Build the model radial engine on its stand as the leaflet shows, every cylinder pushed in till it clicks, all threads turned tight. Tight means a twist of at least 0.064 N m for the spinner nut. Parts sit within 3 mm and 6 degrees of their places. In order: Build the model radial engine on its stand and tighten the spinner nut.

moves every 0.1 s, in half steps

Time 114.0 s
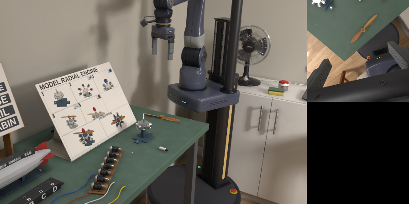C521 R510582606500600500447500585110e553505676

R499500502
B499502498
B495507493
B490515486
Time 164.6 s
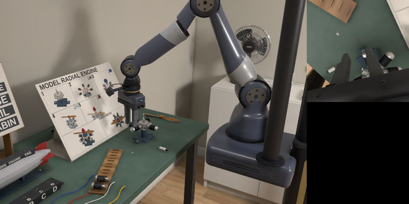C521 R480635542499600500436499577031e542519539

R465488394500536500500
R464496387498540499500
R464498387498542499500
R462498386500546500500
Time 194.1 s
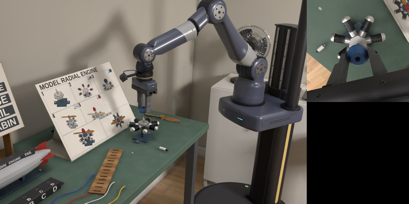C521 R491628562500600500442500581039e559532596

R498506504
R501510503
R502514501
R502518501
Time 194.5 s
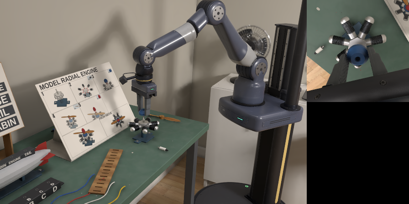C521 R491631562500600500442500581039e558533596

R502522501
R501524503
R501524503
R501522503
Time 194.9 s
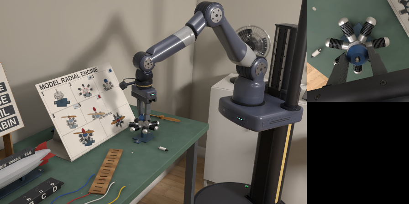C521 R491636562500600500441500581039e557535595

R502520501
R501518503
R501512503
hold
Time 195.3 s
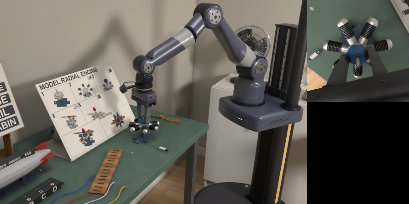C521 R491639562500600500441500581039e556536594

hold
R501504503500500500510
R501504503500500500509
hold
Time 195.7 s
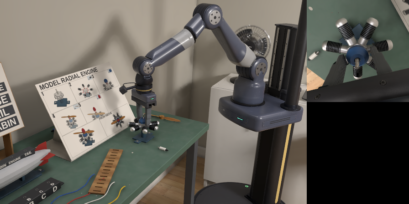C521 R491640562500600500441500581048e555537594

R502496501499500502500
R502490501
R502478501
R502458505500502500491
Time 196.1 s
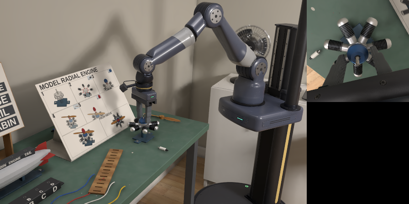C521 R491637562500600500442500581043e556535595

R506436511500504500500
R516440538500516500500
R532472577500534500500
R542498605500550500500
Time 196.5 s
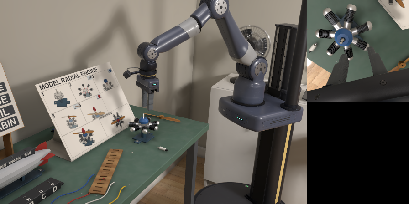C521 R496628573499600500457500590039e562527601

R545510613500562500500
R547516614500568500500
R547522614501570498500
R546530607501566498500
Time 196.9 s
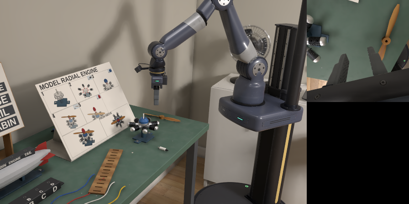C521 R505631595500600500500500600039e568520612

R542542601500562500500
R534556582500554500500
R524566556501542498500
R513560530503528499500
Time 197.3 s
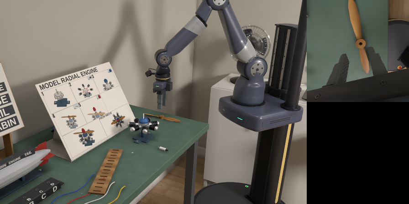C521 R512645613500600499542500591039e566520619

R506542511502514501500
R501522503
hold
hold
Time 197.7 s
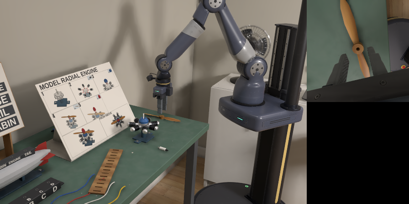C521 R513649613500600500546500589039e563523619

hold
hold
R500500500
hold
R500500500
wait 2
R501518503
R501536503500502500500
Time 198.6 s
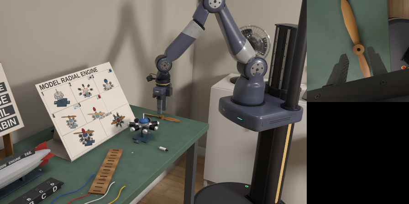C521 R512650613500600500546500589039e561524619

R501538503
R499528502500500500462
R502514501
hold
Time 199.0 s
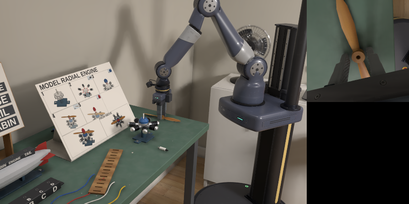C521 R512657614500600500546500589030e557527619

hold
hold
hold
hold
R500486500
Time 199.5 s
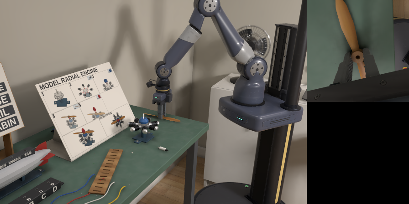C521 R512657614500600500546500589022e557527619

R500468500500498500500
R498440495500486500500
R496420485500468500500
R485408459500446500500
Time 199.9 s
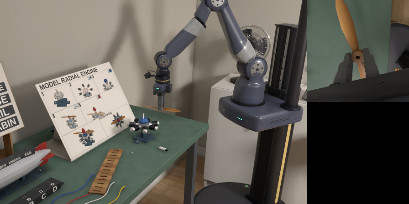C521 R511643611500600500531500595022e565521619

R475414432500430500500
R465430409500416500500
R460450396498410499500
R454464389498410499500
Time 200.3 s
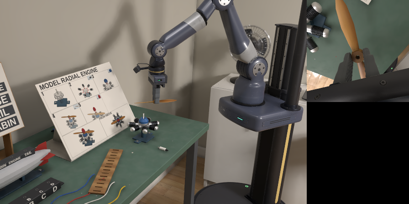C521 R503629591500600500468500595022e569520612

R455472387500410500500
R459478393500420500500
R462484401498432499500
R469494421497450501500
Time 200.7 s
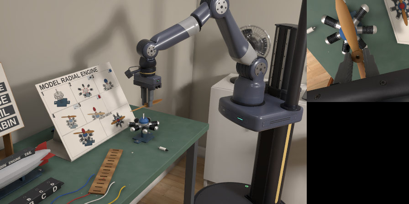C521 R494625568501600500422500563022e563527601

R478502440499466502500
R488508467499482502500
R496512489500492500500
hold
